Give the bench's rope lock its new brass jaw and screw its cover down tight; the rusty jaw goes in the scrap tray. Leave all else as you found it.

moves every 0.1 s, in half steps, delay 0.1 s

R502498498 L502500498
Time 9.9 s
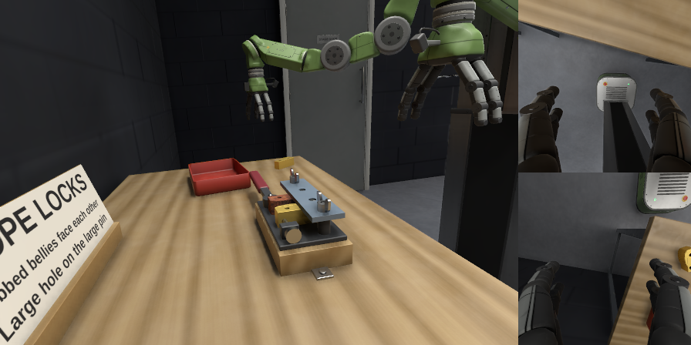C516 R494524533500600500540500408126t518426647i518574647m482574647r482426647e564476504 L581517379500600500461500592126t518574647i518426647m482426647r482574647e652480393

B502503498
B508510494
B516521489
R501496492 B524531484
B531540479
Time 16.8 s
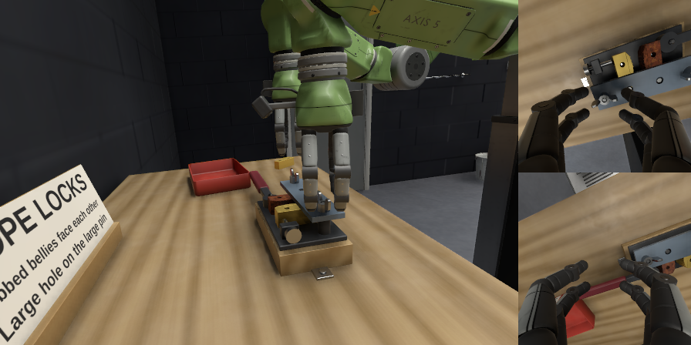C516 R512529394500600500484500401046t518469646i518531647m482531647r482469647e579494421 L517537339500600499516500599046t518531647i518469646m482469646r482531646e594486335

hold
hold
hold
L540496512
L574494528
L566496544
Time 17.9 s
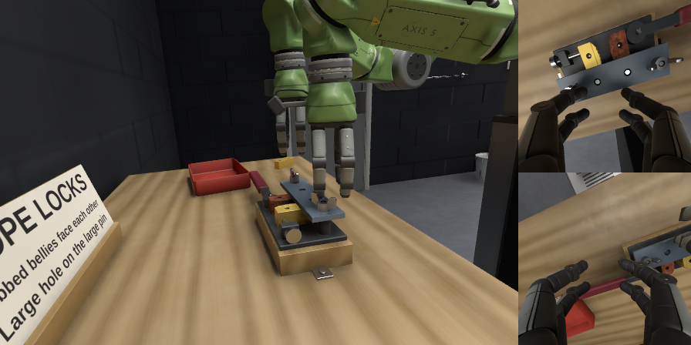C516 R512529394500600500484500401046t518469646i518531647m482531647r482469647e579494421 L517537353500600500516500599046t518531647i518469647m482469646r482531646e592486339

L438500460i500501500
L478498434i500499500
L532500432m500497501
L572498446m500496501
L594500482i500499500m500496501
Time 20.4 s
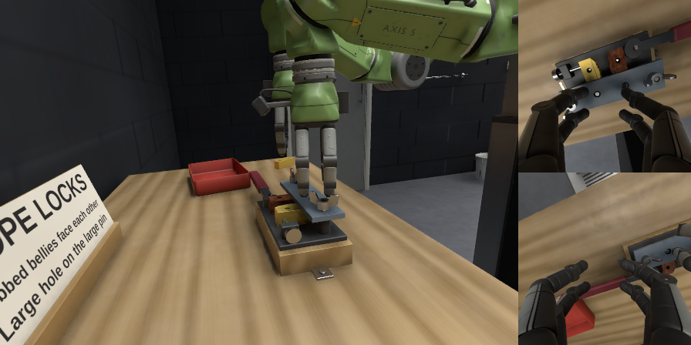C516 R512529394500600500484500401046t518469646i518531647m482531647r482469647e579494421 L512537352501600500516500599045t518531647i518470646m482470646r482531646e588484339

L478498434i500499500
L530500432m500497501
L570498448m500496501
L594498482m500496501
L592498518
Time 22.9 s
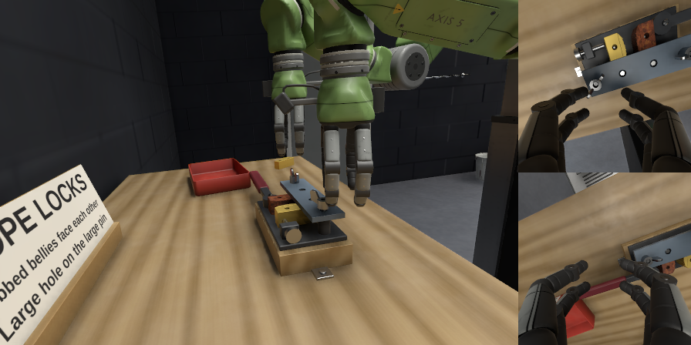C516 R512529393500600500484500401046t518469646i518531647m482531647r482469647e579494421 L527536342499600500516500599047t518531647i518468646m482469647r482531646e601486335

L484500492
L456502474
L448502476
L456504488
L476502498
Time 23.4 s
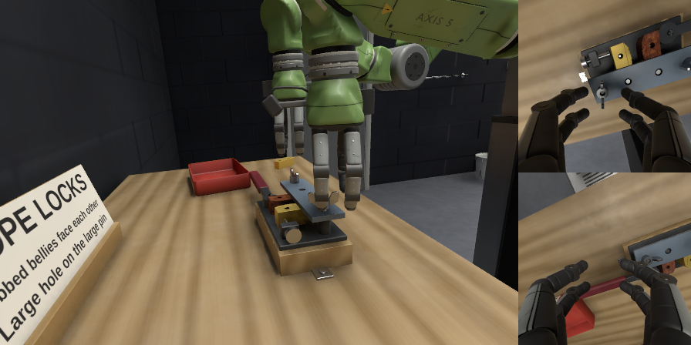C516 R512529393500600500484500401046t518469646i518531647m482531647r482469647e579494421 L518537339500600500516499599047t518531647i518468646m482469647r482531646e595485335

L496498500
hold
hold
hold
hold
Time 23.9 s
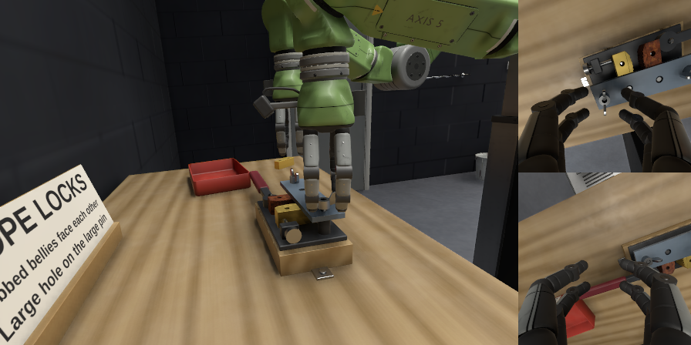C516 R512529394500600500484500401046t518469646i518531647m482531647r482469647e579494421 L518536339500600500516500599047t518531647i518468646m482469647r482531646e594485335

L500500500
hold
L502498500500496500500t500494500i500505500m500505500r500496500
L500496502500490500500
L498498502500490500500t500494500i500505500m500505500r500496500
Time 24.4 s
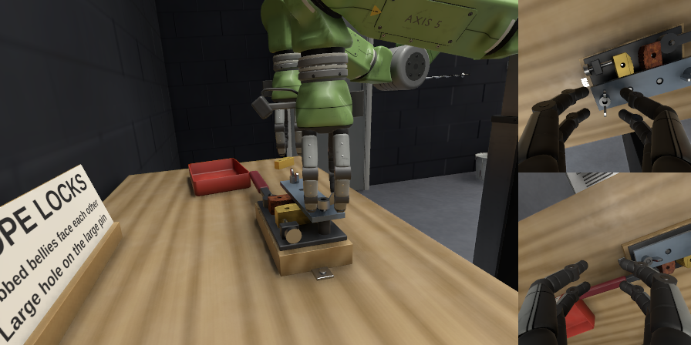C516 R512529394500600500484500401046t518469646i518531647m482531647r482469647e579494421 L517536339500600500513500599039t518527647i518472646m482472647r482528646e594485335

Lt500494500i500505500m500505500r500496500
Lt500494500i500505500m500505500r500496500
L502500500t500494500i500505500m500505500r500496500
Lt500494500i500505500m500505500r500496500
Lt500494500i500505500m500505500r500496500
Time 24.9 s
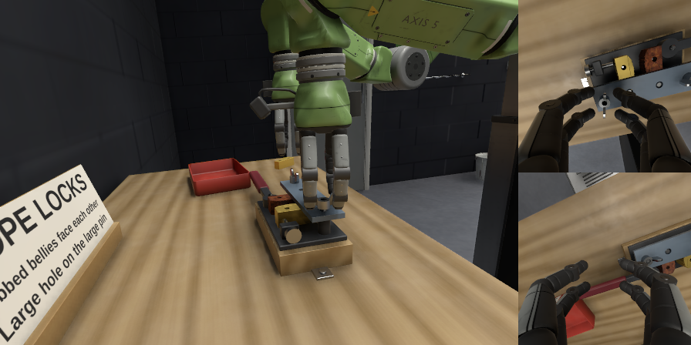C516 R512529394500600500484500401046t518469646i518531647m482531647r482469647e579494421 L517537339500600500511500599023t518517647i518479646m482479647r482523646e593485335

Lt500494500i500505500m500505500r500496501
Lt500494500i500505500m500505500r500496501
Lt500494500i500505500m500505500r500495500
Lt500494500i500505500m500506500r500494500
Lt500495500i500505500m500506500r500494500
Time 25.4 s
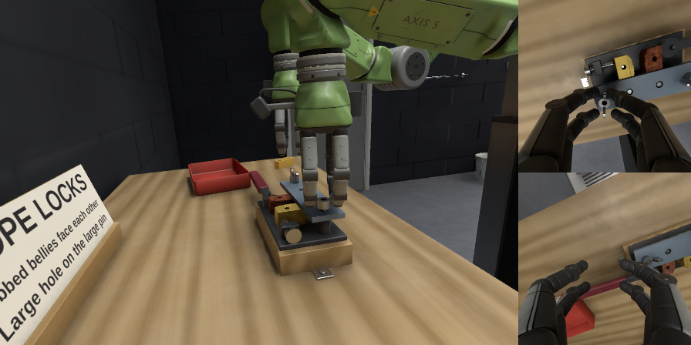C516 R512529394500600500484500401046t518469646i518531647m482531647r482469647e579494421 L517537339500600500511500599006t518508647i518486647m482487647r482516647e593485335

Li500505500m500506500r500494500
Li500502500m500506500r500494500
Li500500499m500506500r500494500
Lt500499499m500502499r500494499
L502498500t500491496i500512495m500511494r500489495
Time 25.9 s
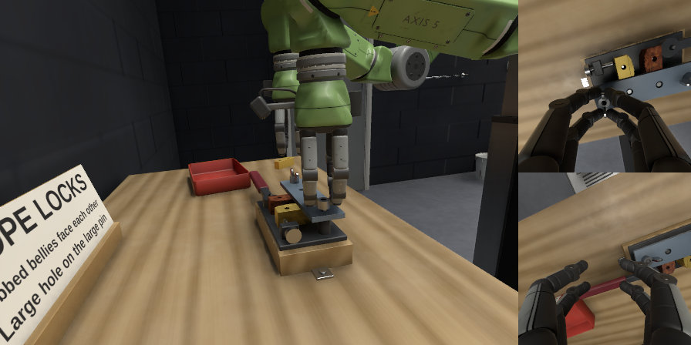C516 R512529394500600500484500401046t518469646i518531647m482531647r482469647e579494421 L517536339500600500511500599003t518506647i518487647m482492648r482510648e593485335

L502496500t500478487i500531483m500530481r500471482
L502494500t500469478i500544469m500543466r500458467
L502494500t500467475i500546464m500545461r500456463
Li500545465m500545462r500457465
hold
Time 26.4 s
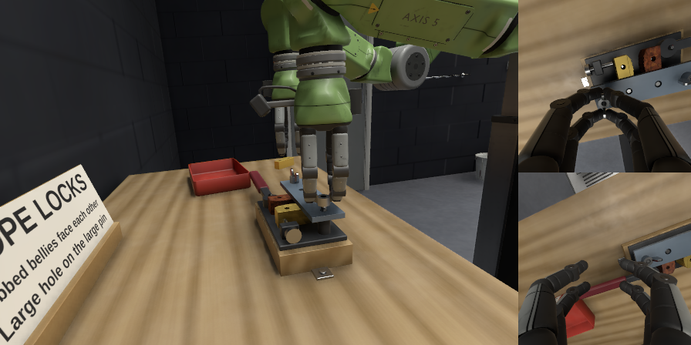C516 R512529394500600500484500401046t518469646i518531647m482531647r482469647e579494421 L517536339500600500511500599000t519503646i518490645m482494646r482507646e593485335

hold
R502500490 L504488498r500457465
R502498474500502500500 L508478494
R502498450e486490482 L524476474e502496498
R500500430500504500500 L542482450e536498488
R500506422 L558490430
